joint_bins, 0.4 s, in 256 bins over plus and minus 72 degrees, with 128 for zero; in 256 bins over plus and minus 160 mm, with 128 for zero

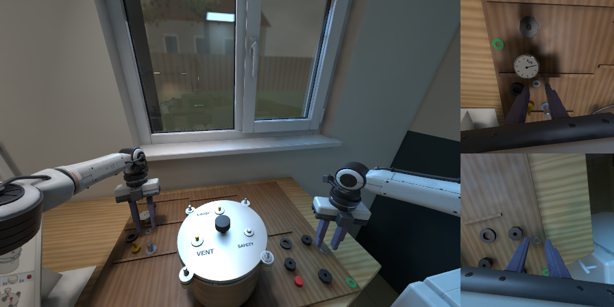R joints 96 61 -104 96 92 -81 -130, 474 -348 41, 0 0 -100, -27 -96 0, 36. L joints 93 17 -116 30 -61 91 26, 592 265 43, -21 -6 -98, 27 -96 0, 36. Torso joints 360. Base. Camera 162 -7 513, 91 -7 -41, -8 -100 0

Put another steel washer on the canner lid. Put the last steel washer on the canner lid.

124 128 127 128 126 132 129 72 123 125 129 120 129 128 128 72 128 128 128 128
